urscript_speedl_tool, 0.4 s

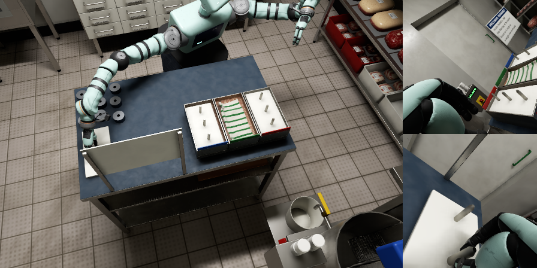R -478 1180 609, 0 100 -1, -18 -1 -98, 1, tips 13 29 104, 15 48 105, 5 37 54. L 437 958 1049, -13 90 -41, 29 43 85, 24, tips 12 -21 105, 18 -57 105, 4 -57 105. Base. Camera 2075, 0 87 50, 100 0 0

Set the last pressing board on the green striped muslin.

speedl(in_tool([0.001, 0.000, -0.028, 0.00, 0.00, 0.00]), a=5) # right
rq_move(255) # right
set_thumb([0.000, 0.000, 0.000]) # right
set_index([0.000, 0.000, 0.000]) # right
set_middle([0.000, 0.003, -0.001]) # right
speedl(in_tool([0.000, 0.000, 0.000, 0.00, 0.00, 0.00]), a=5) # left
rq_move(180) # left
set_thumb([0.000, 0.000, 0.000]) # left
set_index([0.000, 0.000, 0.000]) # left
set_middle([0.000, 0.000, 0.000]) # left
set_base([0.000, 0.000, 0.000])
